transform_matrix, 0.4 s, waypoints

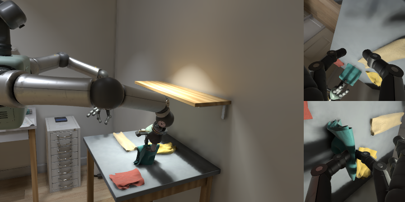R 646 -134 109, -3 61 -79, -3 79 61, 0, tips 0 -15 144, 23 77 145, 0 3 147, -23 78 145. L 511 248 120, -18 -54 -82, 81 39 -44, 30, tips 0 25 145, 23 -102 129, 0 -23 146, -23 -103 129. Base. Camera 227 -1034 560, 42 88 -22, 91 -41 7
right matrix: -0.999 -0.031 -0.030 0.646 -0.042 0.789 0.613 -0.134 0.005 0.614 -0.789 0.109; gripper: 0.000; thumb: 0.000 -0.015 0.144; index: 0.023 0.077 0.145; middle: 0.000 0.003 0.147; ring: -0.023 0.078 0.145
left matrix: -0.556 0.811 -0.183 0.511 0.747 0.390 -0.538 0.248 -0.365 -0.436 -0.823 0.120; gripper: 0.030; thumb: 0.000 0.025 0.145; index: 0.023 -0.102 0.129; middle: 0.000 -0.023 0.146; ring: -0.023 -0.103 0.129
base: 0.000 0.000 0.000

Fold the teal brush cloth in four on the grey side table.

right matrix: -0.999 -0.023 -0.032 0.649 -0.039 0.709 0.704 -0.170 0.007 0.705 -0.709 0.079; thumb: 0.000 0.010 0.131; index: 0.023 0.078 0.145; middle: 0.000 -0.035 0.119; ring: -0.023 0.077 0.145
left matrix: -0.556 0.811 -0.184 0.511 0.747 0.390 -0.538 0.248 -0.365 -0.436 -0.823 0.120; middle: 0.000 -0.023 0.147
